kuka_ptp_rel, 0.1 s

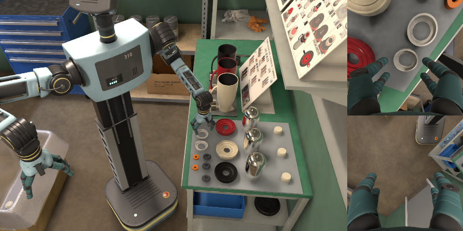R joints 8 106 3 110 -71 95 111, 381 -418 496, 0 0 -100, 0 100 0, 112, tips 19 -66 131, 19 66 131, -19 66 131, -19 -66 131. L joints -37 24 6 112 -156 75 -103, 229 346 63, 0 0 -100, -28 -96 0, 68, tips 19 42 131, 19 -42 131, -19 -42 131, -19 42 131. Torso joints 913. Base. Camera 1029 -362 1284, -58 38 -72, 58 81 -4

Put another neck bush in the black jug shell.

R: PTP_REL {A1 -0.14, A2 0.08, A3 0.13, A4 -0.02, A5 0.07, A6 -0.02, A7 0.01}
L: PTP_REL {A1 -0.02, A2 0.22, A3 -0.12, A4 -0.01, A5 0.12, A6 -0.08, A7 0.19}
L: GRIP(68.0)
